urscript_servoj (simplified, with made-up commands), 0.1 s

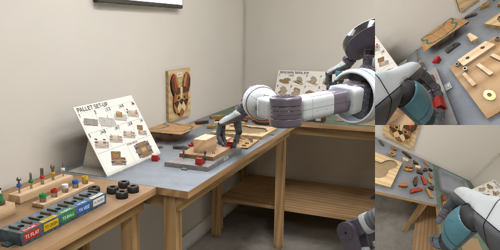R joints -28 97 88 135 81 -83 53, 569 -333 224, -1 0 -100, 100 -1 -1, 14, tips 22 34 153, 23 82 155, 8 55 93. L joints 132 97 -98 134 54 -73 67, 561 489 40, 0 0 -100, -90 -43 0, 24, tips 20 -35 153, 34 -79 155, 9 -80 154. Torso joints 292. Base. Camera -1091 2110 555, 76 -63 -18, -64 -77 -1
right: servoj([-0.4807, 1.7004, 1.5400, 2.3562, 1.4109, -1.4474, 0.9307])
right: rq_move(226)
right: set_thumb([0.022, 0.034, 0.153])
right: set_index([0.023, 0.082, 0.155])
right: set_middle([0.008, 0.055, 0.093])
left: servoj([2.2958, 1.7017, -1.7088, 2.3334, 0.9469, -1.2700, 1.1712])
left: rq_move(204)
left: set_thumb([0.020, -0.035, 0.153])
left: set_index([0.034, -0.079, 0.155])
left: set_middle([0.009, -0.080, 0.154])
set_torso([0.292])
set_base([0.000, 0.000, 0.0000])

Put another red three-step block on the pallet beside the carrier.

right: servoj([-0.4804, 1.6992, 1.5404, 2.3565, 1.4114, -1.4474, 0.9301])
right: rq_move(225)
right: set_index([0.023, 0.082, 0.154])
right: set_middle([0.008, 0.055, 0.092])
left: servoj([2.3073, 1.7018, -1.6758, 2.3334, 0.9815, -1.2972, 1.1510])
left: rq_move(200)
left: set_thumb([0.020, -0.034, 0.153])
left: set_index([0.034, -0.080, 0.155])
left: set_middle([0.009, -0.081, 0.154])
set_base([0.000, 0.000, 0.0002])
